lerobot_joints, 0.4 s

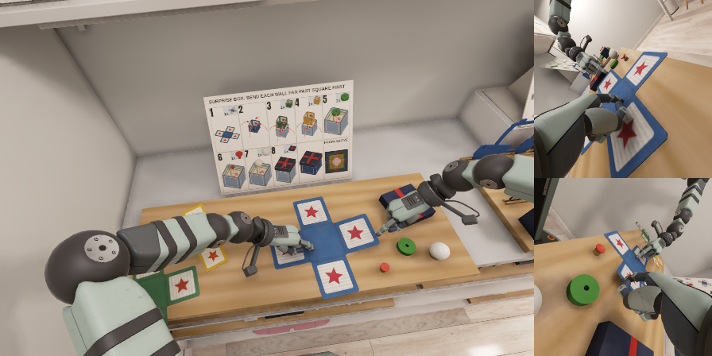R joints 118 49 41 97 28 -42 -125, 464 -211 48, 0 4 -100, -8 100 4, 0, tips 28 65 80, 24 88 103, 5 33 53, -8 31 49. L joints 113 33 35 106 0 -19 -97, 449 67 19, 1 -15 -99, -8 99 -15, 0, tips 28 -65 79, 25 -93 102, 4 -34 53, -9 -32 50. Torso joints 687. Base. Camera 165 133 715, 61 -4 -79, -12 -99 -5
{"right_j1.pos": 117.9, "right_j2.pos": 48.8, "right_j3.pos": 40.5, "right_j4.pos": 96.5, "right_j5.pos": 27.6, "right_j6.pos": -42.1, "right_j7.pos": -124.6, "right_grip.pos": 0, "right_thumb_x.pos": 27.9, "right_thumb_y.pos": 65.2, "right_thumb_z.pos": 79.6, "right_index_x.pos": 23.8, "right_index_y.pos": 88.3, "right_index_z.pos": 103.4, "right_middle_x.pos": 5.0, "right_middle_y.pos": 33.4, "right_middle_z.pos": 53.4, "right_ring_x.pos": -8.4, "right_ring_y.pos": 31.3, "right_ring_z.pos": 49.2, "left_j1.pos": 113.4, "left_j2.pos": 33.3, "left_j3.pos": 35.3, "left_j4.pos": 106.5, "left_j5.pos": -0.1, "left_j6.pos": -18.9, "left_j7.pos": -97.2, "left_grip.pos": 0, "left_thumb_x.pos": 27.8, "left_thumb_y.pos": -65.5, "left_thumb_z.pos": 79.3, "left_index_x.pos": 24.6, "left_index_y.pos": -93.3, "left_index_z.pos": 101.5, "left_middle_x.pos": 4.2, "left_middle_y.pos": -34.2, "left_middle_z.pos": 53.3, "left_ring_x.pos": -8.6, "left_ring_y.pos": -31.7, "left_ring_z.pos": 49.6, "t1.pos": 687.3, "forward.pos": 0.0, "left.pos": 0.0, "turn_left.pos": 0.0}

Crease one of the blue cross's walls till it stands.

{"right_j1.pos": 115.1, "right_j2.pos": 52.4, "right_j3.pos": 47.0, "right_j4.pos": 96.4, "right_j5.pos": 26.0, "right_j6.pos": -46.5, "right_j7.pos": -122.6, "right_grip.pos": 0, "right_thumb_x.pos": 27.9, "right_thumb_y.pos": 65.2, "right_thumb_z.pos": 79.6, "right_index_x.pos": 24.8, "right_index_y.pos": 96.2, "right_index_z.pos": 100.3, "right_middle_x.pos": 5.0, "right_middle_y.pos": 33.5, "right_middle_z.pos": 54.2, "right_ring_x.pos": -8.4, "right_ring_y.pos": 31.2, "right_ring_z.pos": 49.8, "left_j1.pos": 113.1, "left_j2.pos": 32.3, "left_j3.pos": 35.0, "left_j4.pos": 106.2, "left_j5.pos": 0.7, "left_j6.pos": -18.5, "left_j7.pos": -97.1, "left_grip.pos": 0, "left_thumb_x.pos": 27.6, "left_thumb_y.pos": -65.5, "left_thumb_z.pos": 79.7, "left_index_x.pos": 23.6, "left_index_y.pos": -88.2, "left_index_z.pos": 103.5, "left_middle_x.pos": 4.2, "left_middle_y.pos": -34.2, "left_middle_z.pos": 53.2, "left_ring_x.pos": -8.5, "left_ring_y.pos": -31.1, "left_ring_z.pos": 50.1, "t1.pos": 687.4, "forward.pos": 0.1, "left.pos": 0.0, "turn_left.pos": 0.0}
